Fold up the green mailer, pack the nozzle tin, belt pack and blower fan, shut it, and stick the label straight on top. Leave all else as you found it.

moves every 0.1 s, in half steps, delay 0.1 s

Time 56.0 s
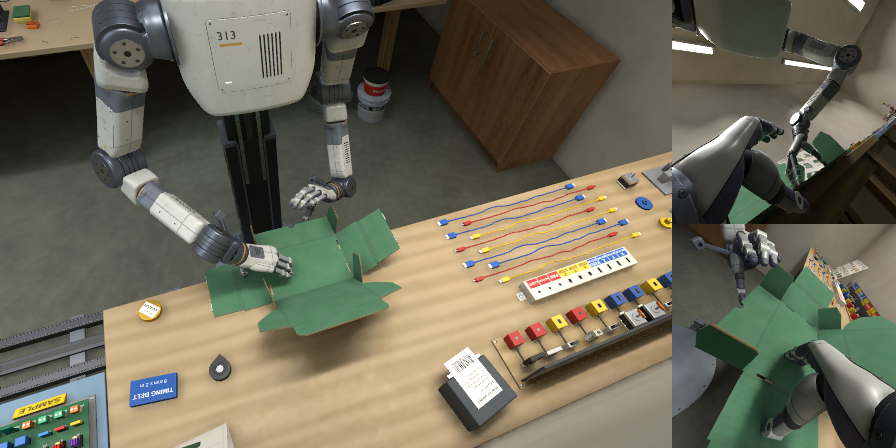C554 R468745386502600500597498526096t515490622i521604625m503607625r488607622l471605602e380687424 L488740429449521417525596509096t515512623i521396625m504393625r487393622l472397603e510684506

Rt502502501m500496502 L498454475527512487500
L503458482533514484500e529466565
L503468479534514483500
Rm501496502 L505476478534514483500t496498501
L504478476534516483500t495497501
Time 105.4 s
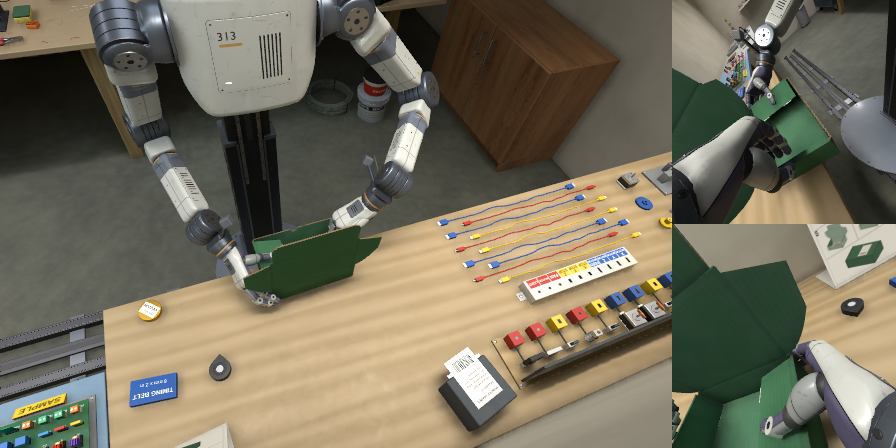C554 R477734374588546510502518402096t515492623i521606624m504606625r487607621l471605602e388685458 L522723404500600500593500537015t516466623i521437624m504434625r488434622l473432609e571668488

L510522505
L502530503
L499530503
L502532503
L503540505
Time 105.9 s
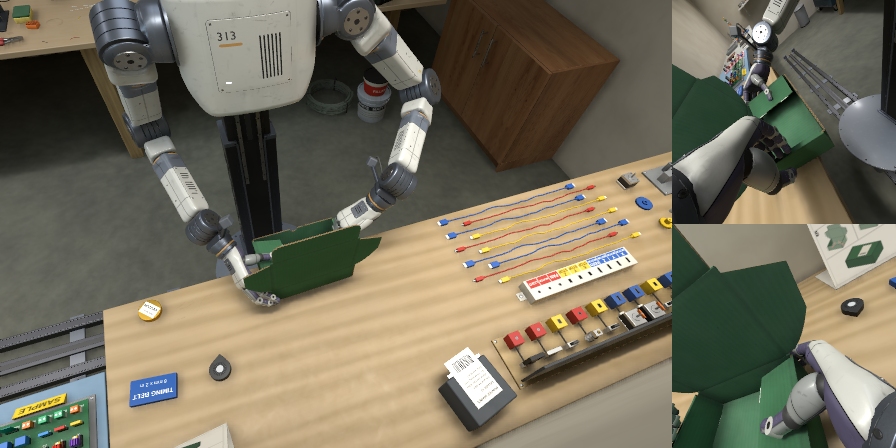C554 R477734374588546510502518402096t515492623i521606624m504606625r487607621l471605602e388685458 L523726405499600500593501537021t515472624i521436624m504435625r488434622l473432609e570669488

L506540506
Li500495503m500496502
Li500494503
Li500492504m500494503
Lm500493504
Li500490504m500492504
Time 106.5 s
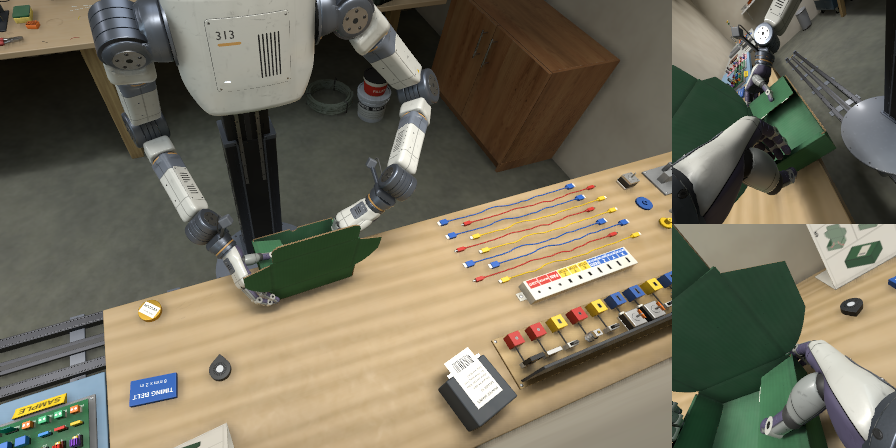C554 R477734374588546510502517402096t515492623i521606624m504606625r487607621l471605602e388685458 L523727405497600499593503537019t515472624i521439623m504438623r488434622l473432609e570669488

Lm500492504
Li500489504m500492504
Li500488504m500491504
hold
Li500487503m500491503
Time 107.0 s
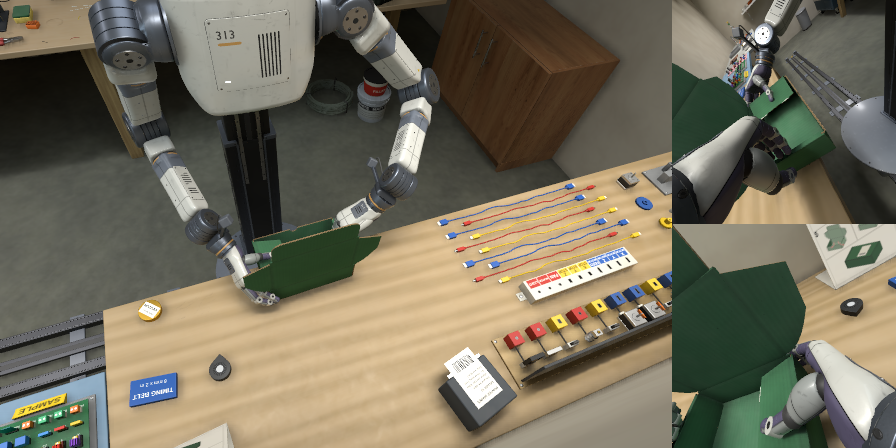C554 R477734374588546509502517402096t515492623i521606624m504606625r487607621l471605602e388685458 L523727405497600499593503537020t515472624i521438625m504436625r488434622l473432609e570669488

Li500487503m500491503
Li500486503m500491503
Lm500491503
Li501486503
Li501485503
hold
Li500484503
hold
hold
Li501483502m499493502
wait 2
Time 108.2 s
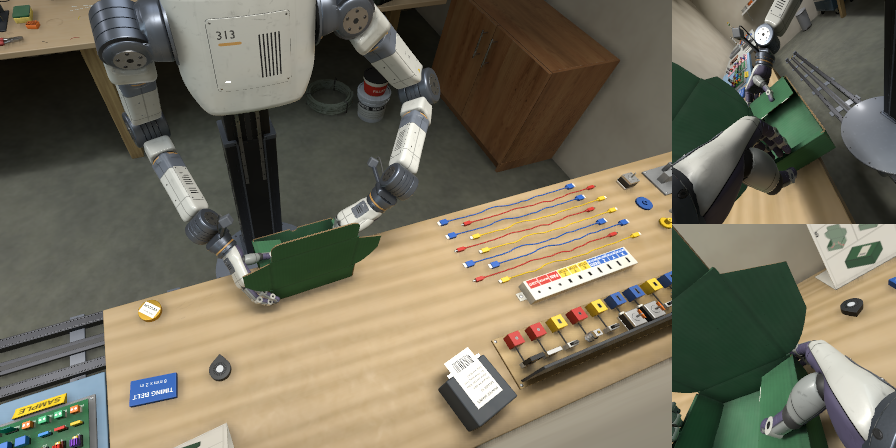C554 R477734374588546510502517402096t515492623i521606624m504606625r487607621l471605602e388685458 L523727405497600499593504537023t515472624i521436625m504433625r488434622l473432609e570669489

Li501483503m499494503
R500500496t499505503i500495502m500496500r500495500l501497501
R478478488t499518502i500482502m500488500r500487500l501491505e464494492 L504528502m499495503
R447452477t500516501i500486502m500488500r500487500e436484488 L503518498i501482503
R418440467t500509499i501500500m500488500r500499500 L502514496m499496503
R402442465t499506499m500488500r500505500l500490503 Li500490501m499497502
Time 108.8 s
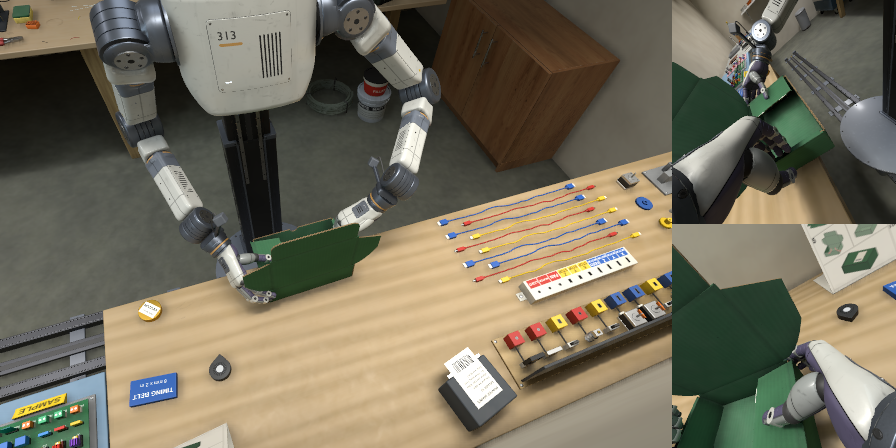C554 R470728372588546510502518402072t516506625i520592626m504595625r487595621l472596606e379683456 L523727405498600499593503537029t515472624i522423628m504433625r488434622l473432609e570669488

R398454470497498502500t499501500i500505500m500499500r500502500l500491502 Li499511498m499496503
R405460473492494503500t500516499i500488501m500498500l500497501 Li499515498
R426472480484486505500t502531495i499477501m500496500r500495501
R449484490478480509500t500500499i500501499m500498500r500497500l499504499e411446445 Li500505499
R469494500471476514500t499490501i500498499m500495500r500488500l499499499e437454452
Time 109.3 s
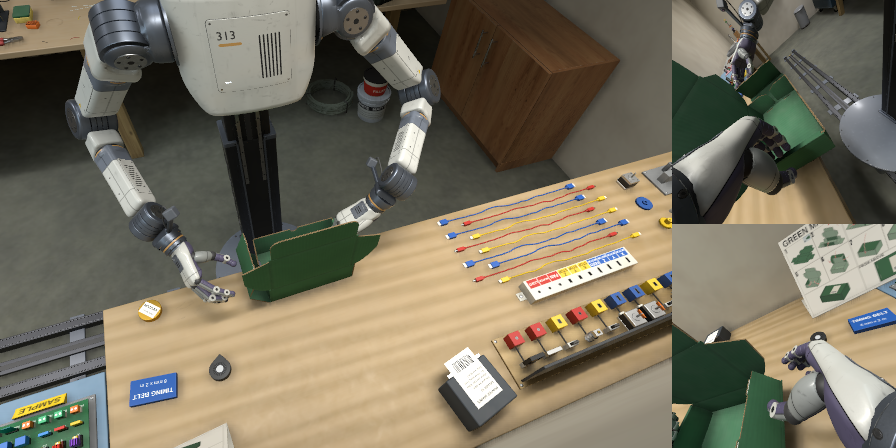C554 R449718366587548511505512401051t516522624i521588627m504588625r487597621l473587610e357673448 L523727405499600499593502537024t515472624i521432626m504434625r488434622l473432609e570669488

R480498506469474515500i500498499r500487500l500496500e449460457 Lm499495504
R484500508469474515500i500491499m500496500l499498499e460466464
R486502509471474514500e480482484
R489502509470474512500l500501500
R492502510470472512500
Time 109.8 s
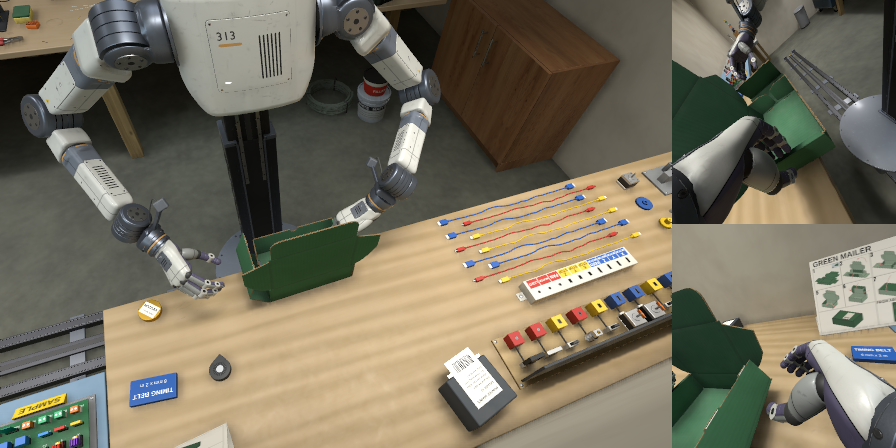C554 R442718368578561515526490404055t515512625i521582625m504583625r487583622l472585609e346664439 L523727405499600499593501537023t515472624i521434625m504434625r488434622l473432609e570669488

R492502510471474514500
R492502510469474515500
R492502510469474515500
R492502510469472515500
R492502510471474514500
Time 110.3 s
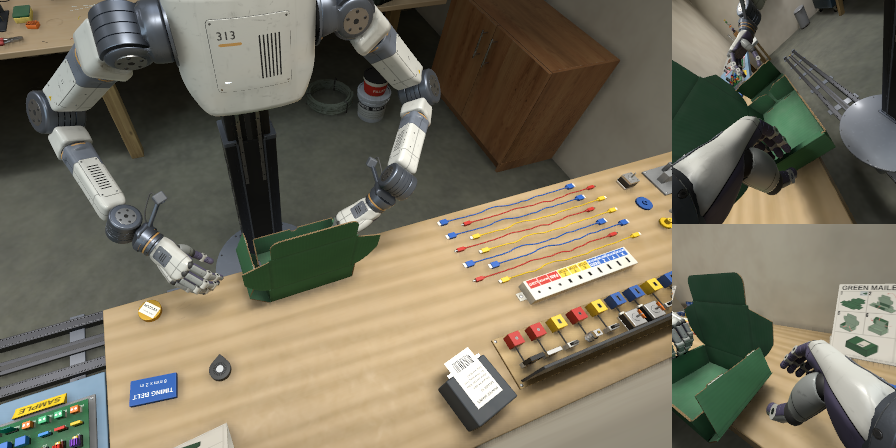C554 R439718370567573513549471418055t515512625i521582625m504582625r487583622l473585609e347665443 L523727405499600499593502537023t515472624i521434625m504434626r488434622l473432609e570669488

R492504510470474512500
R493504511470474512500
R493504511469474515500 Lm499494503
R493504511471474514500
R492504510471472511500
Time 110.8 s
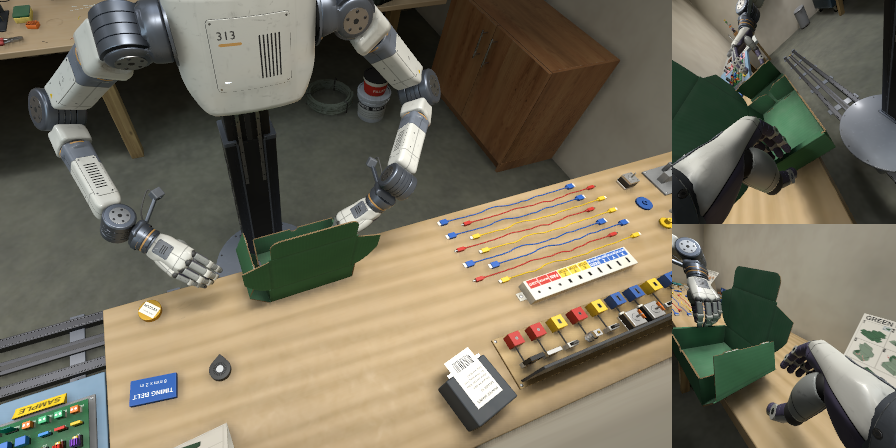C554 R436719374554584505571458443055t515512625i521582625m504582625r487583622l473585609e346664444 L523727405499600499593502537023t515472624i521434625m504434626r488434622l473432609e570669488

R493506507473470510500
R494508506472470508500
R498510504475468506500
R499510503478466502500
R502512496481464500500
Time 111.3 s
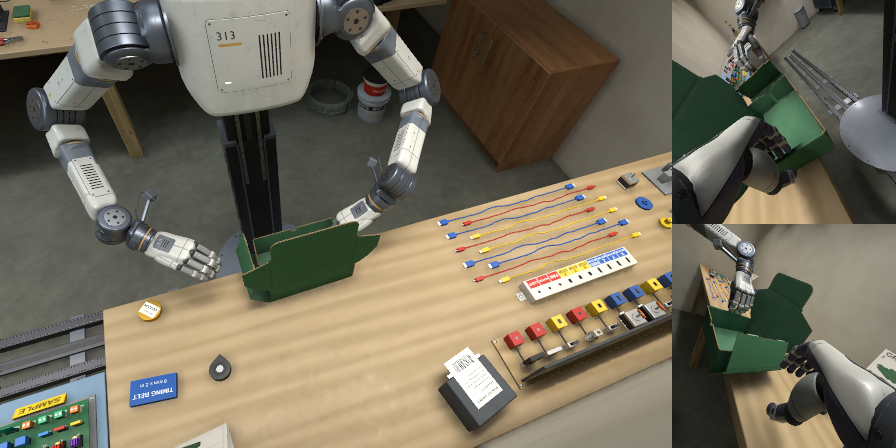C554 R434721375548588499584454470055t515512625i521582625m504582625r487583622l473585609e347664443 L523727405499600499593502537023t515472624i521434625m504434625r488434622l473432609e570669488

R503516493485462495500 Lm499494502
R507518489492460491500
R509518485497460488500
R513518483500460486500 Lm499495503
R513520483500460486500
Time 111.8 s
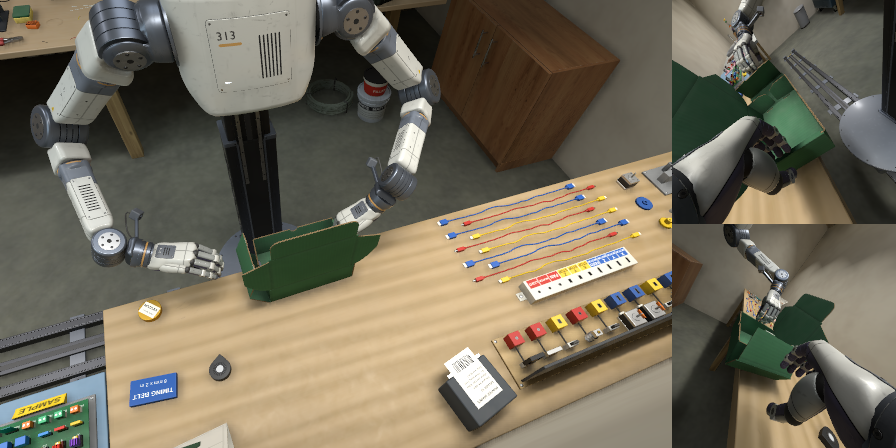C554 R436724374553585506584447507055t515512625i521582625m504582625r487583622l473585609e352671429 L523727405499600499593501537023t515472624i521434625m504433625r488434622l473432609e570669488

R513520483501462487500
R515520483503462486500
R533518496506472480500
R555516512509486473500 Lm499495504
R571510526513498468500 Lm499495504
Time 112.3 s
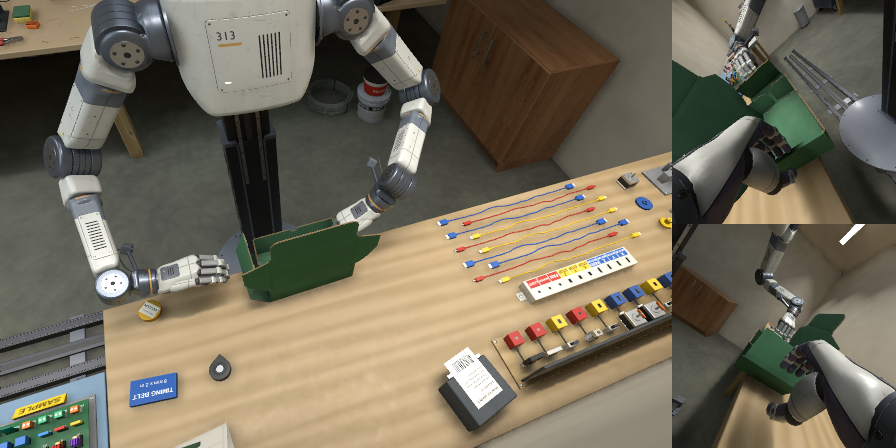C554 R439728372559577523572436528055t515512625i521582625m504582625r487583622l473585609e362677416 L523727405499600499593501537023t515472624i521434625m504434625r488434622l473432609e570669488

R576502527513502468500 Lm499495504
R581496531509500477500e548526512
R587494533505500490500e536520513
R579496531498500508500
R565500525492500524500
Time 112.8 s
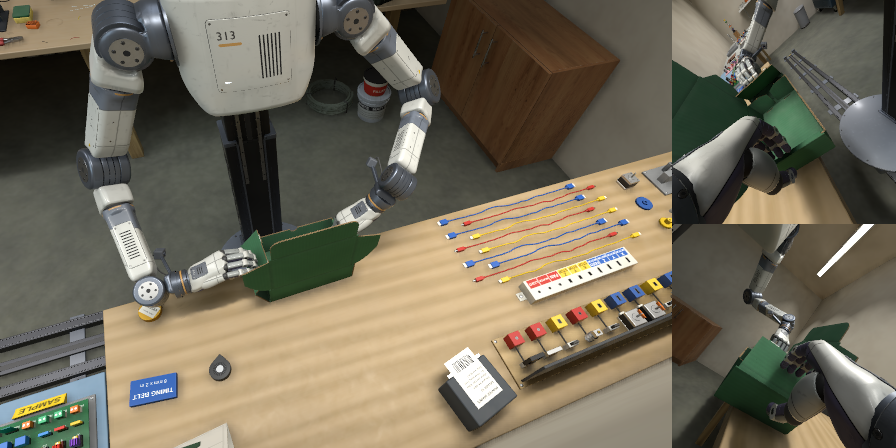C554 R461728380574561530556420522055t515512625i521582625m504582625r487583622l473585609e376685419 L523727405499600499593501537023t515472624i521434625m504434625r488434622l473432609e570669488

R546506516487500532500
R535514511486500535500
R526530507486500535500
R520544506485500533500t501499500i500496500m500497500r500496500l500498500
R515540505486502530500i500495500m499500500r500495500l500496500
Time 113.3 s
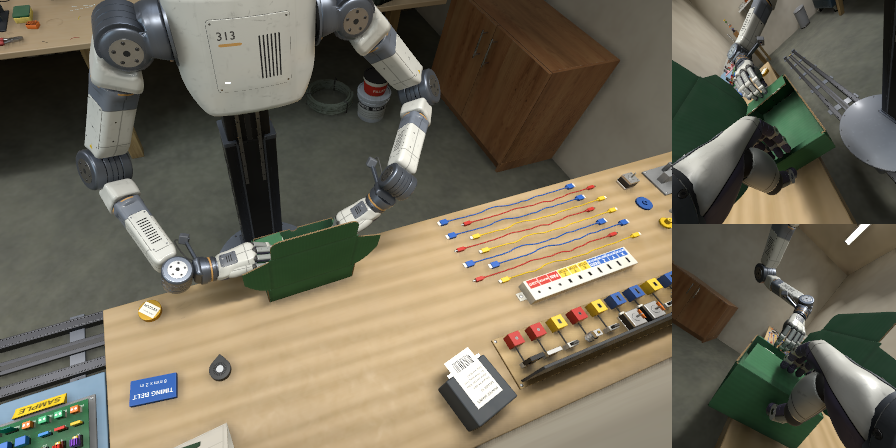C554 R469731384556579524573439529056t515511625i521582625m504583625r487583622l473585609e374684418 L523727405499600499593501537023t515472624i521434625m504434625r488434622l473432609e570669488

R511526502488502526500i501500500r500494500l499495500
R506516498490500525500t500509499i500499500m500499500l499495500
R504518500489500528500
R503520501489500531500i500497500 Lm499494503
R504520500490500530500t500506500i500495500m500497500r500498500l500498500
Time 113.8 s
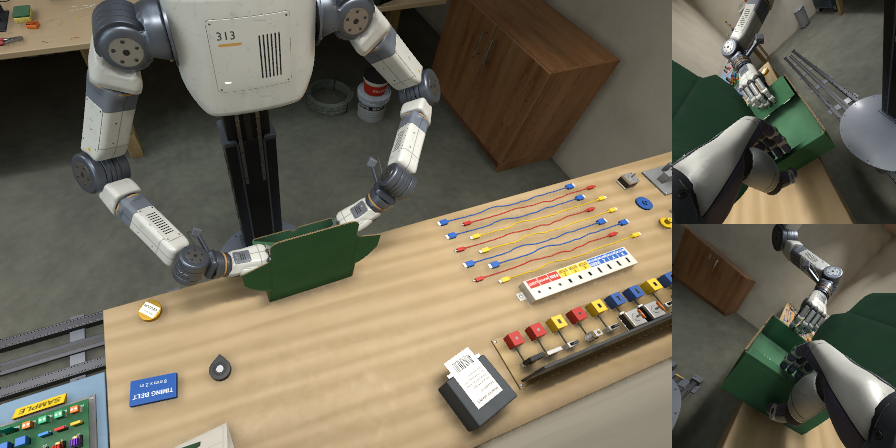C554 R470738384536592514586461534052t515514624i521580625m504581625r487577622l472579609e374683415 L523727405499600499593501537023t515472624i521434625m504434625r488434622l473432609e570669488

R503518498491500527500t500505500i500494500m500497500l500497500
R501516497490500525500t500505500m500496500r500497499l500497500
R499514498490500525500t500505500i500495500m500497500l500497500
R499514498492500524500t500505500i500495500m500497500r500499500l500497500
R501512497491500523500t500504500i500495500m500497500l500497500
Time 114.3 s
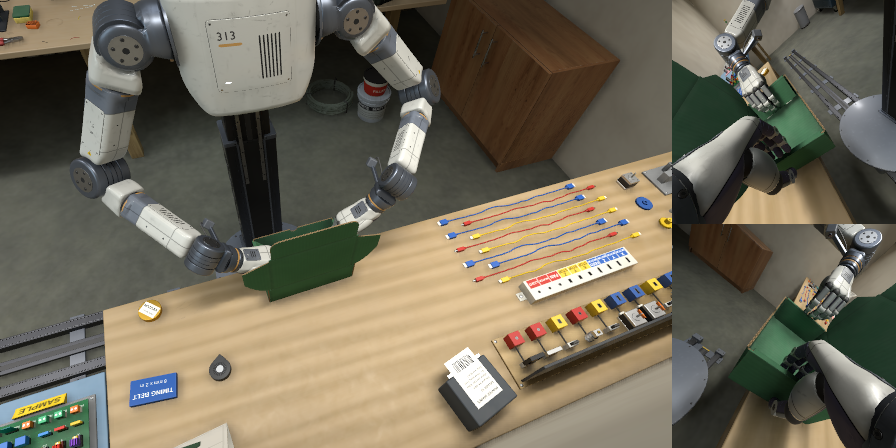C554 R470741384514599506592485536042t515519624i521575625m504577625r487574621l472575609e375683411 L523727405499600499593501537023t515472624i521434625m504434625r488434622l473432609e570669488

R499512498491500520500t500505499i500494499m500496499l500497500
R498510497494500513500t500506499i500494499m500496499r500499500l500497500
R497508495t500507499i500494499m500496499l500497500
R495504496502500499500t500507499i500494499m500497500l500497500
R494502494504500495500t500507499i500494499m500497500r500499500
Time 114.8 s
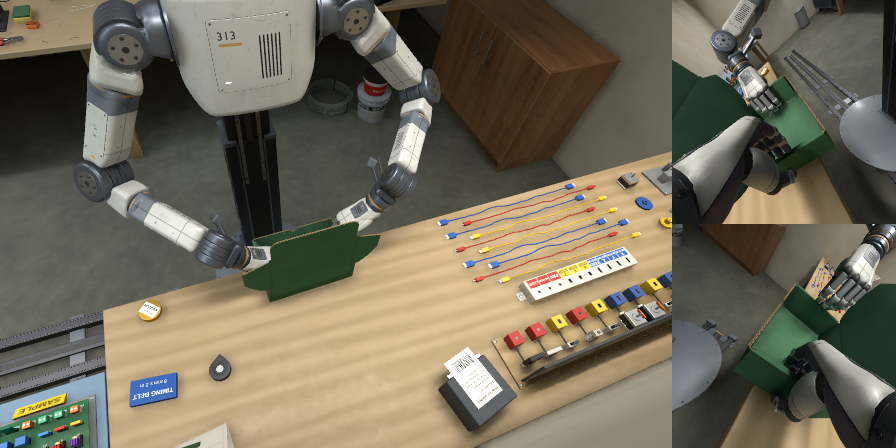C554 R469743383501600500593499537030t515525623i521569625m504571624r487574621l472570609e377684410 L523727405499600499593502537023t515472624i521434625m504434625r488434622l473432609e570669488

R492502495505500492500t500507499i500493499m500497500r500498500l500497500
R491502494504500491500t501508498i499491498m500496499
R491500494504500491500t501509498i499489498m500494499r500498500l500498500
R491500494504500491500t501509498i499488498m500493499r500498500l500498500
Rt501509498i500487497m500493498
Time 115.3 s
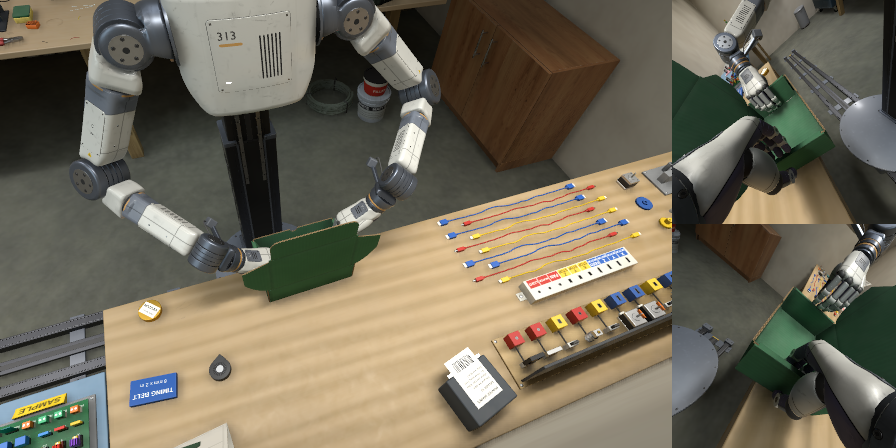C554 R467743383508600503593491536024t515531623i521569625m504570625r487571621l472567609e374683411 L523727405499600499593502537023t515472624i521434625m504434625r488434622l473432609e570669488

Rt501510497i500485496m500492497r500498500l500498500
R497502495500500500500t501511497i500484496m501491497r500498500
Rt501512496r500498500l500498499
Rt501513496i499484495r500497499 Lm499496503
Rt501514496i499484495
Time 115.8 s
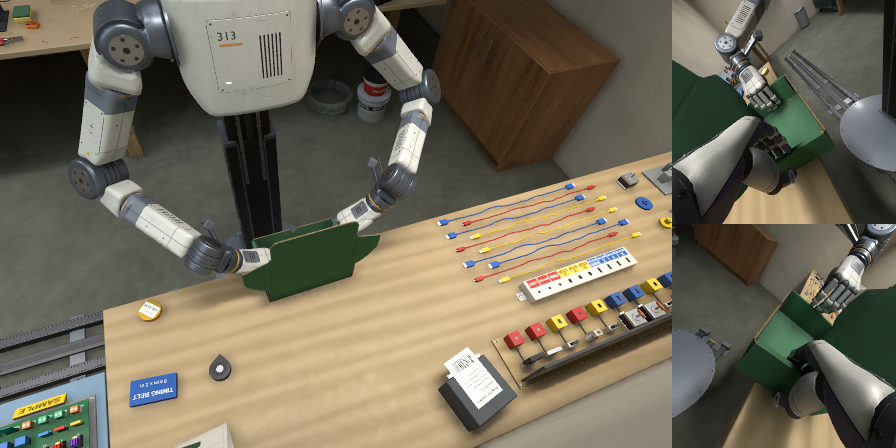C554 R467743383510599504592489537022t515531623i521568626m504569625r487569621l472565609e374683411 L523727405498600499593502537023t515472624i521434625m504433625r488434622l473432609e570669488

Rt501515496i499483495m500491497r500497499
Rt502516495l501499500 Lm500496503
Rt502519494i499481494m500489497
Lm500496503
Rt502520493i500482494m500490497r500498500
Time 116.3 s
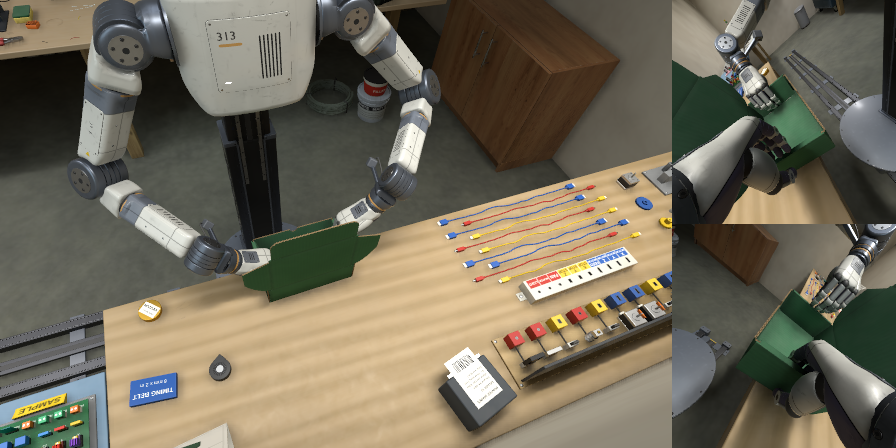C554 R467743383510599504592489537016t515534623i520564625m504565625r487566621l473564609e374682411 L523727405499600499593502537023t515472624i521434625m504434625r488434622l473432609e570669488

Rt502521492i500482494
Rt502522492i500482494m500491497
Rt502522491r500498500
Rt503523490i499484494m500493497 Lm499496504
Rt503523490i498484493m500493497r500498500
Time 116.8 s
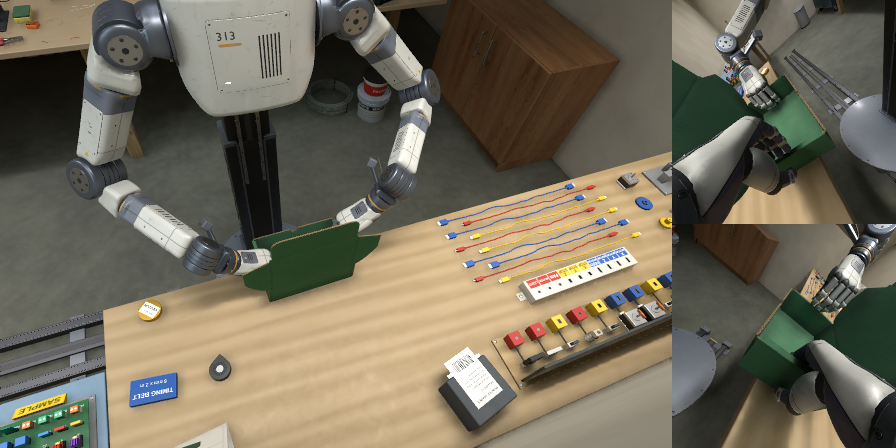C554 R466744382510599504593490536004t515538622i522557624m504558623r487564621l473564609e373682411 L523727405499600499593501537023t515472624i521434625m504435625r488434622l473432609e570669488

Rt503524489r500498500
Rt501515494i499490496m501496498r500499500 Lm499494503
Rt501503499i501498500m500499500r500501500
Rt500498500i501502500m500502500r500503500l500502500 Lm499493503
Rt500496500i501504500m500504500r500505500l500504500
Rt500495500i501507500m500507500r500506500l500505500 Lm499493503
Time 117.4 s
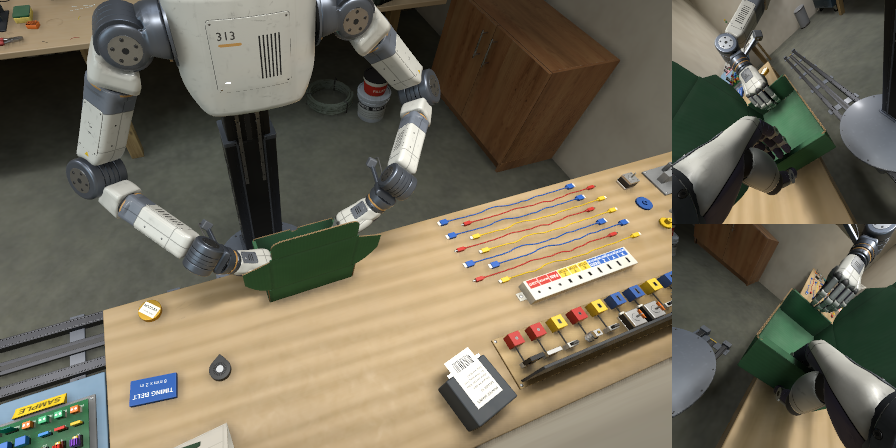C554 R466744382510599504593489536007t515537623i522558624m504558624r487563621l473564609e374682411 L523727405499600499593501537022t515472624i521434625m504435625r488434622l473432609e570669488

Rt500492501i500508501m500507501r500503501
Rt500492502i499506501m500505502l499502500
Rl499501500
Rm500502501
R502500499 Lm499493503
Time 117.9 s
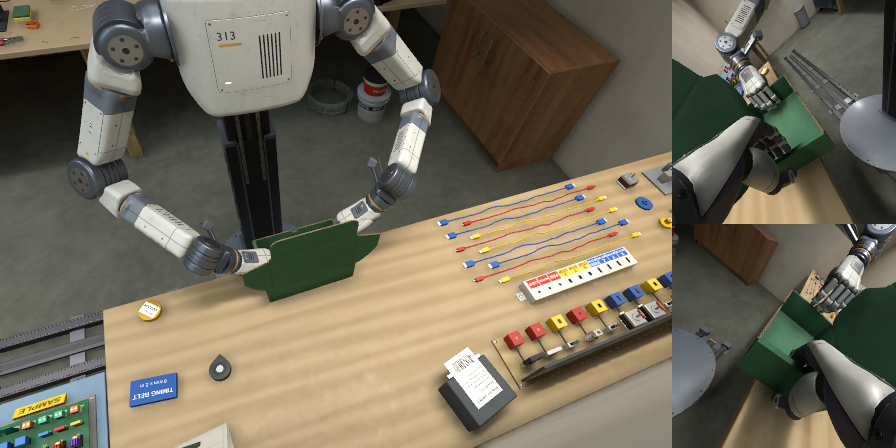C554 R467743382510599504593489536025t515526624i521567625m504567625r487568622l473570609e374682411 L523727405499600499593501537023t515472624i521434625m504434625r488434622l473432609e570669488

R503500501i500501500
R504500500r500501500
R504500500
R504500500
hold
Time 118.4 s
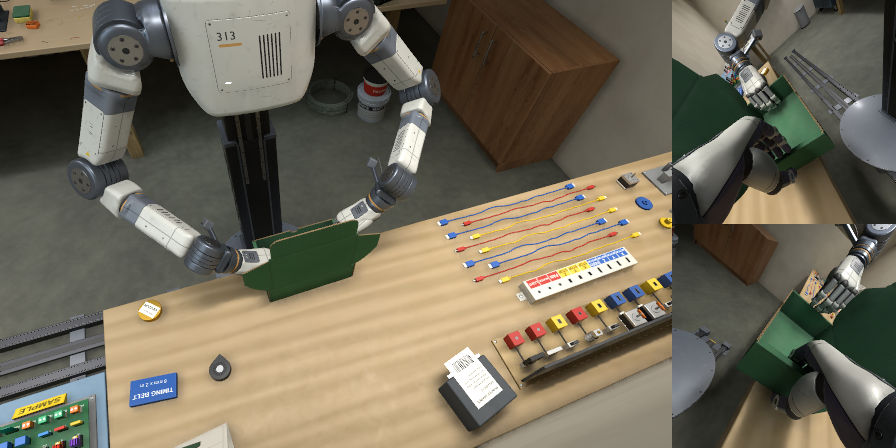C554 R467743383510599504593489536027t515526625i521568625m504568625r487569622l473570609e374683411 L523727405499600499593501537023t515472624i521434625m504434625r488434622l473432609e570669488

hold
R502500499
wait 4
R501500497
hold
hold
R501502497
Lm500493504
hold
R501500497t500502500i500498500m500498500r500498500l500499500
R501486497499500503500t501506499m500499500
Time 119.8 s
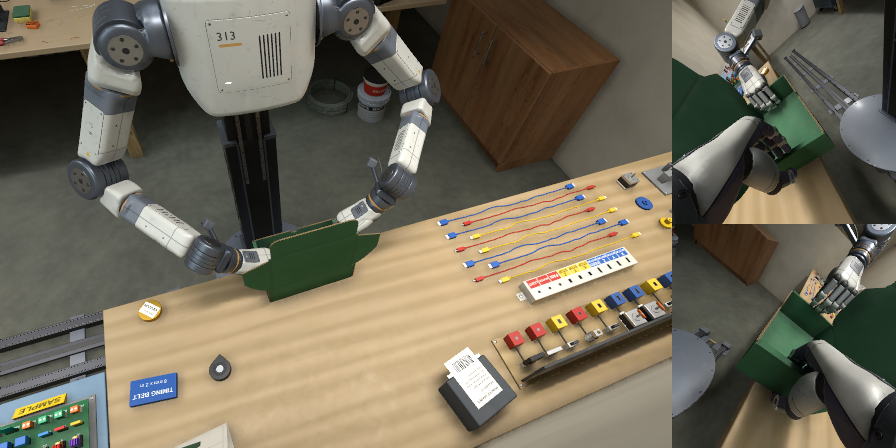C554 R467743383510599504593489536027t515526625i521568625m504568625r487569622l473570609e374683411 L523727405499600499593501537023t515472624i521434625m504434625r488434622l473432609e570669488

R501466494499500506500t500502500m500498500r500498500 Lm499493504
R501450494498500508500
R500440496496500509500
R498430497496500509500t500499500
R496422498496500509500
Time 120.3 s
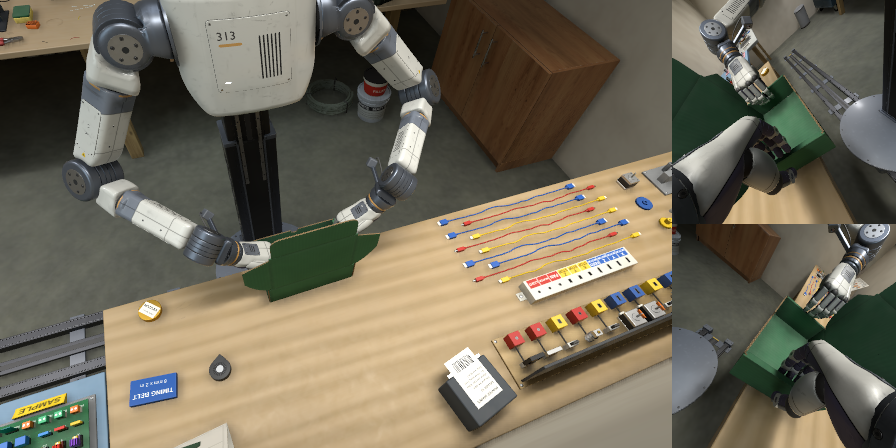C554 R467731382504600501593496537023t515528625i521566625m504566625r487567622l473569609e372681407 L523727405499600499593501537023t515472624i521434625m504434625r488434622l473432609e570669488

R489440493498500508500
R479472490
R479504490
R489522493
R496530498
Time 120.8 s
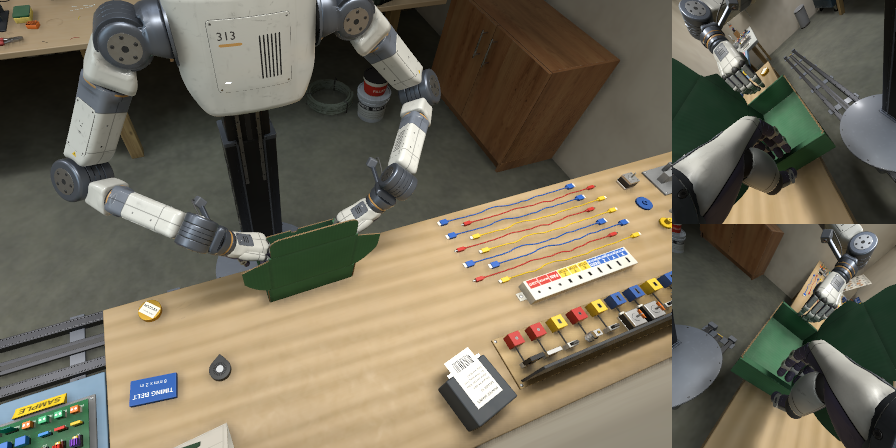C554 R463725380500600500593500536023t515528624i521566625m504566625r487567622l473569609e369678405 L523727405499600499593501537023t515472624i521434625m504434625r488434622l473432609e570669488

R500532500
R500530500
R496538500
R494540499i500503502m500503501 Lm499493503
R492538498i500504503m500504502
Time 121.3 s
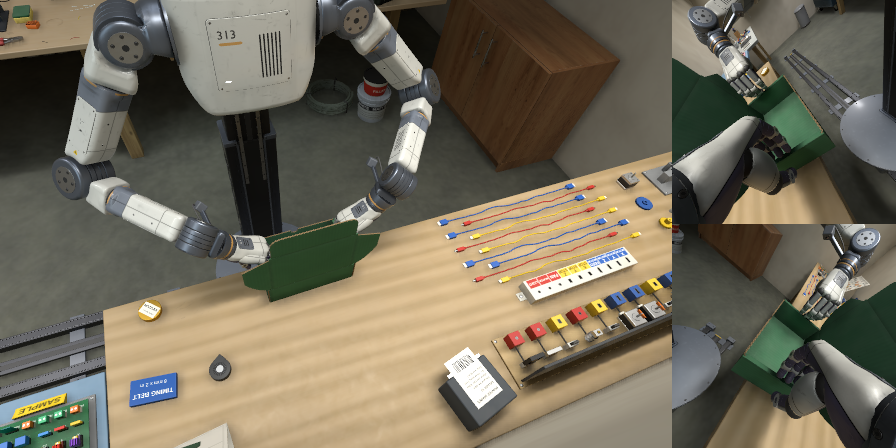C554 R464727381503600501593497536019t515528624i521562623m504562623r487567622l473569609e369678406 L523727405499600499593502537023t515472624i521434625m504433626r488434622l473432609e570669488

Ri500506503m500506503
Ri500508504m500507503
Ri500509504m500507503 Lm500494503
Ri500510504m500508504
Ri500511504
R491530496i500512504m500507503 L503510498m500494503
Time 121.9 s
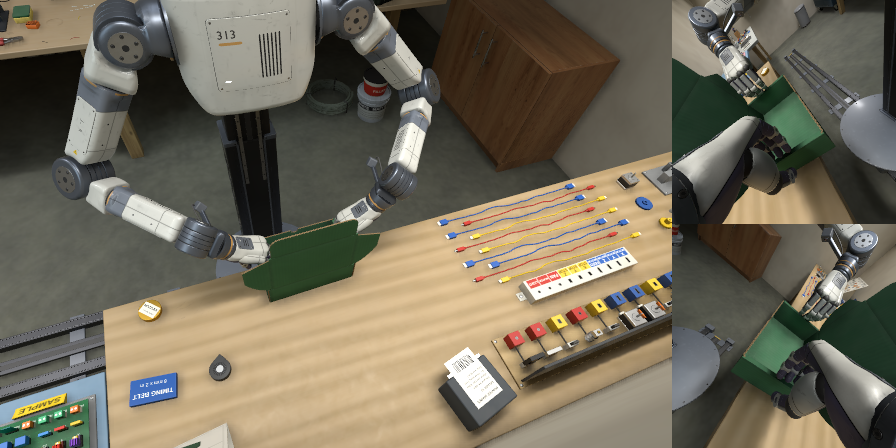C554 R464727381504600501593496536020t515528624i521561624m504564625r487567622l473569609e369678406 L523727405499600499593502537023t515472624i521434625m504434625r488434622l473432609e570669488

R494508494i500513503m500507503 L503500498
R503492498i500513503 L497492495
R520488506e519510500 L482488490m500496502
R529494512i500498499m500501501 L472494489m500501499
R519516512i500493498m500496498 L479518497m500505498
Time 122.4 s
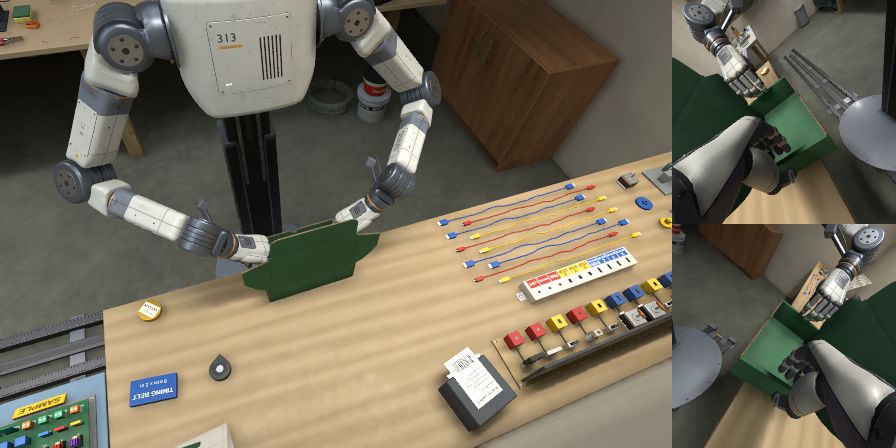C554 R465725381501600501593499537030t515528624i521574628m504571627r487567622l473569609e370679405 L522725404500600500593500537026t515472624i521434625m504428628r488434622l473432609e570669487

R505536504t500505500i500485498m500490498r500495500l500495500 L493538500t500495500i500505500m500511497r500506500l500505500
R500544500i500490499 L500544500
R500536500i500492499m500494499r500495500 L499534498i500505500m500507499r500506500l500505500
R502520499t500504500i500495500m500494500r500495500l500496500 L500520500t500496500i500505500m500505500r500505500l500505500
Rt500504500i500496500m500495500r500495500l500496500 Lt500496500i500505500m500504500l500505500
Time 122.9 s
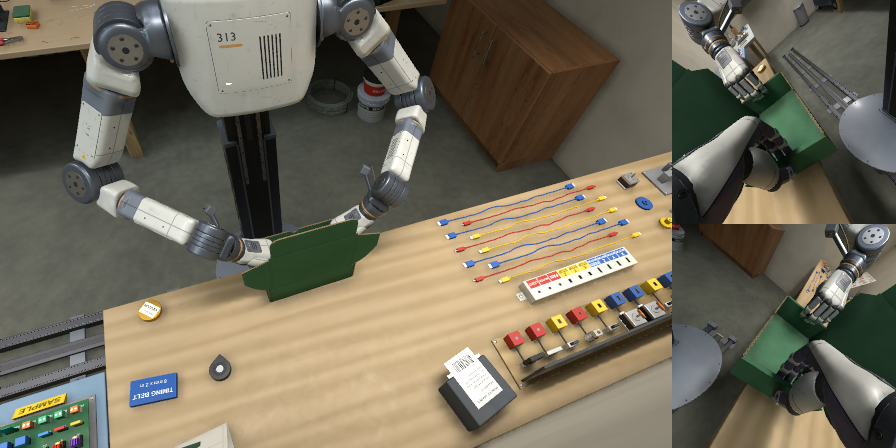C554 R467733382500600501593500537012t515533624i521559625m504560625r487561622l473564609e373681407 L520733403500600501593500537012t515467624i521440626m504440625r488441622l473438609e567672486

R500500500t500504500l500496500 Lt500496500
R501500494t501507498i500496498m500499499r500494500l500493500 L503500493t501493498i500504499m500502499r500505499l500506500
R507500477t502516494i500491496m500497497 L508500476t502481493i499510496m501505498
R515500457t502520492i499489495m500495497r501497499 L517502456500502500500t503474488i499514494m501508496r500505498
R523502438500502500500i499489496r501495498 L524502437t502477490i499511495m500507497r501505498
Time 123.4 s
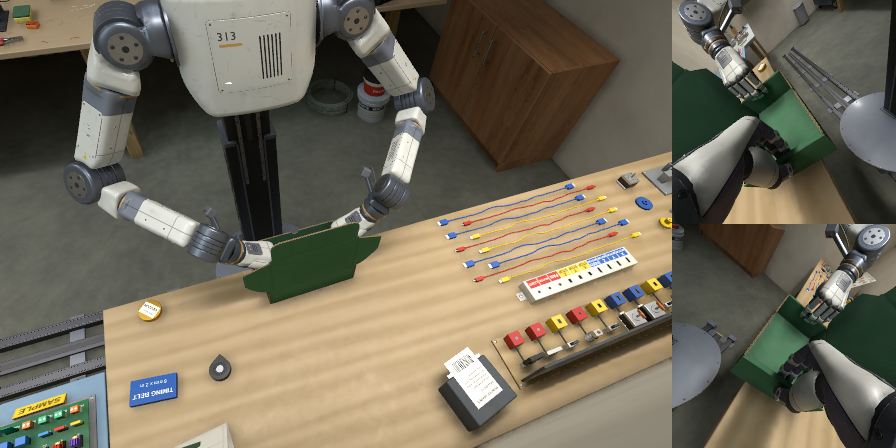C554 R468733379500600500593500537005t515536624i521556625m504557625r487556623l472556609e374681406 L521733401500600500593500537005t515464624i521444625m504443625r487443622l472444610e567673484

R528502428t502523490i499487495m500494498r501494497 L528502425t502478491i500511496m500507497
R527502424r500495498 L530502420500500500500l501502499
R528502425500502500500t503523490i499486495 L529502422t502479492m501506498r500504498
R527500426500504500500t502522491i499488495 L529500422500502500500t502481493i499509497m500505498
R528500425t502519492i499489496m501496498 L531500421t501484494i499508497m500504498r500503499l500501500
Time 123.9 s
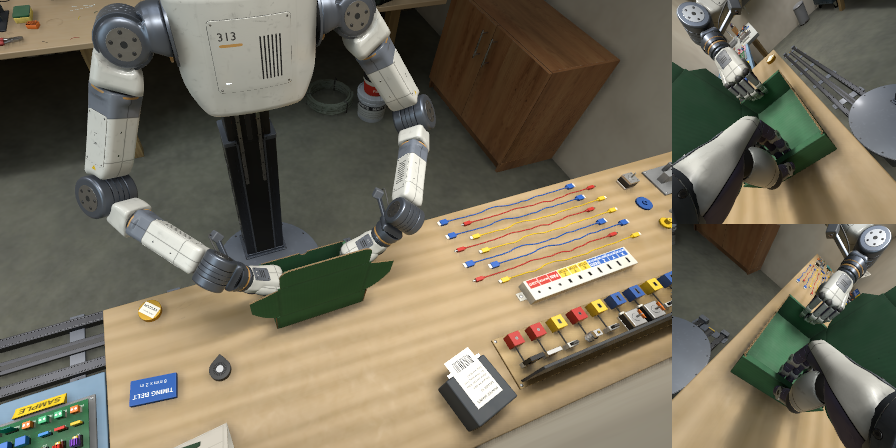C554 R474733362500600501593499536004t515537624i521556625m504556625r487556622l472556609e384681396 L527733383500600500594500535004t515464624i521444625m504444625r487444622l473444609e566675469

R528500425t502517494i500491497m501497499 L531500421t501486495i499506497
R526500429500502500500t501515495i500492497r501496498 L528500428t501488496i500506498m500503499r501502499
R518500446t501513495m500498499 L520500445500500500500t501489496i500505498
R512502466t500508497i500495498r501498499 L514500465t500493498i500503499m500502499r500502499
R505500485t500502500i500499500m500499500r500499500 Lt500499500i500501500m500501500r500501500l500501500
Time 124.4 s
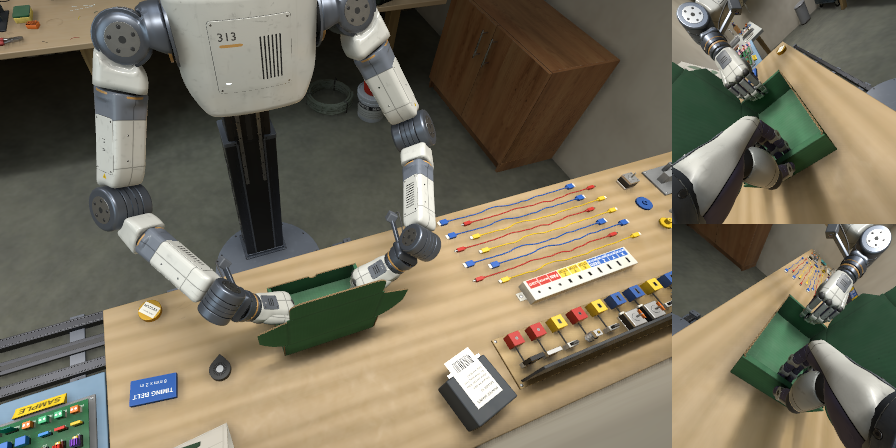C554 R480733346500600501594499535005t515536624i521556625m504557625r487556622l472556609e396678385 L534733366499600501594500534005t515464624i521444625m504443625r488443622l473444610e563674450

Rt500499500i500502500m500502500r499502500l500502500 L502500496t500502500i500498500m500498500r500498500l500498500
Rt500497500i499504500m500504500r499504500l500503500 Lt500503500i500496500m500496500r500496500l500497500
Rt500493500i500509500m500508500r500511500l500512500 Lt500507500i500492500m500491500r500489500l500491500
Rt500492500i500509500m500508500 Li500492500m500492500r500491500l500489500
Rt500495500i500506500m500505500r501506500 Li500495500m500495500r500495500
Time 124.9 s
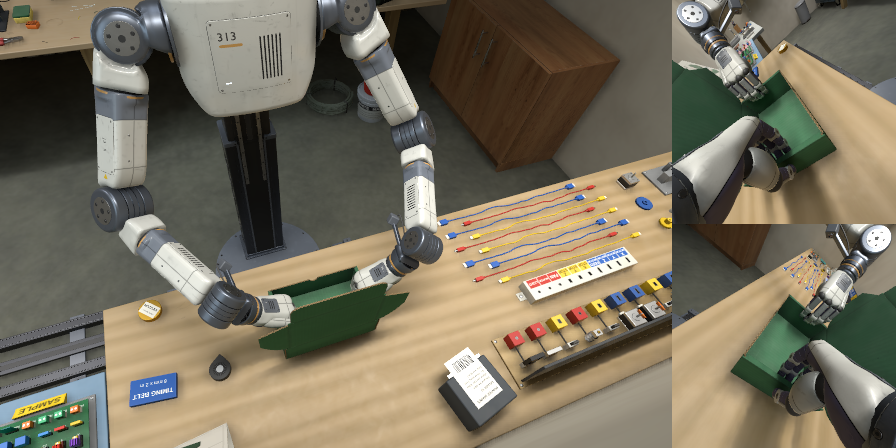C554 R480733345500600501594499534020t515529624i521564625m504564625r487565622l472565609e397678385 L534733365500600500594500534019t515471624i521436625m504435625r487434622l473436610e563674450

Ri500501500
R501496502 L500496500
R500482500 L500480500
R500460500 L500460500
R500436500 L500436500
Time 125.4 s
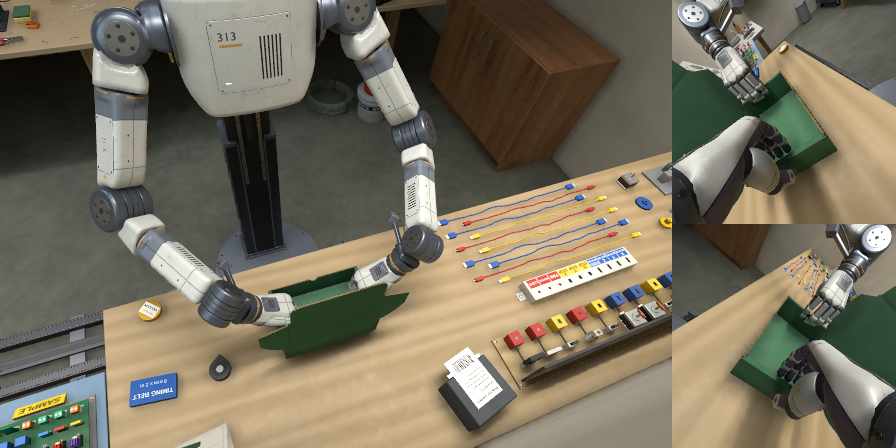C554 R480731345500600501594500534023t515527624i521566625m504566625r487567622l473568609e396678385 L534731365500600500594500534023t515472624i521435625m504434625r487434622l473431610e563674450

R488432510500506500500t500491500i500510500m500510500r500509500l500510500 L513430506
R453454534500516500500t500479500i500522500m500518501r500516500l499521500e438504532 L544438517
R420482557500526500500t500475500i500525500m500524500r500523500l499524499e404512565 L572456528
R403494571500530500500m500518500r500518499l500516498e387506583 L585462534
R405494570500530500500 L583464535
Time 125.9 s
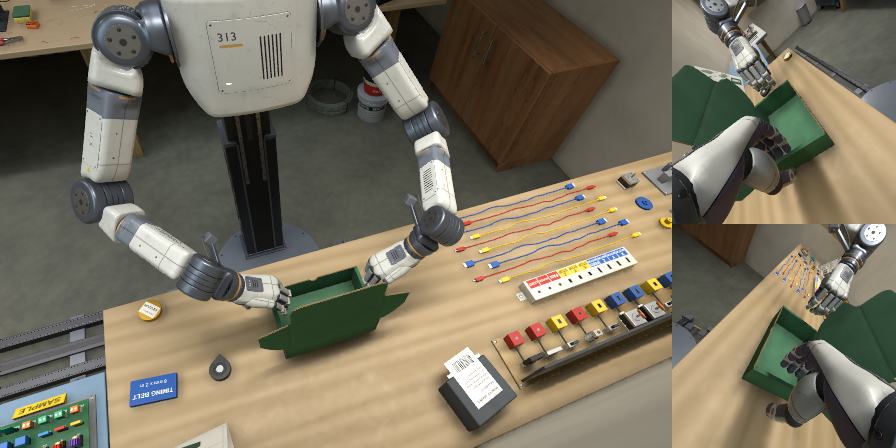C554 R470720352501600500597499523065t515507624i521588626m504586626r487586622l471591609e385678390 L544717369500600500594500534023t515472624i521435625m504434625r487434622l473431610e570669453

R403496568501532502500 L585464534
R402500562501532502500 L575472528
R397504551500532500500 L543484515
R392508531500532500500e404448584 L513494506
R387516508502534499500 L500500500
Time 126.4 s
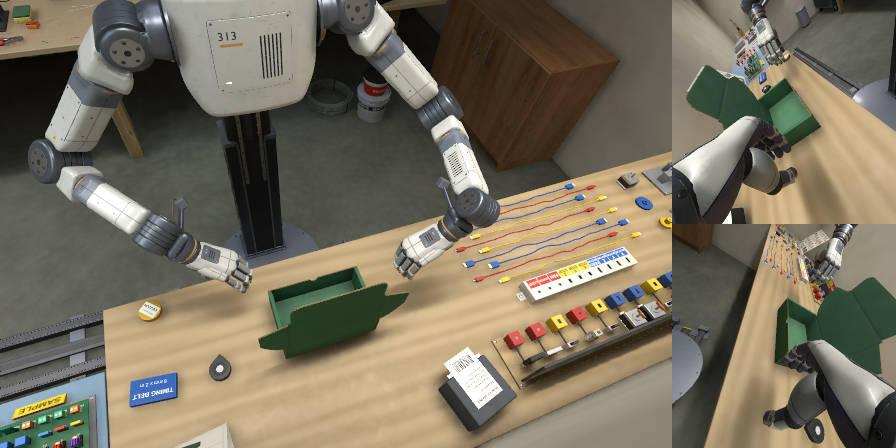C554 R443720368501600500600499493076t515501624i521592626m504592625r487593621l472594607e353669415 L560710375499600500594501534023t515472624i521435625m504434625r487434622l473431610e578663460

R386522484503534501500
R391526470501532502500
R393528461499532503500
R393528461498530501500e468462535
R393528461500530500500e475470532
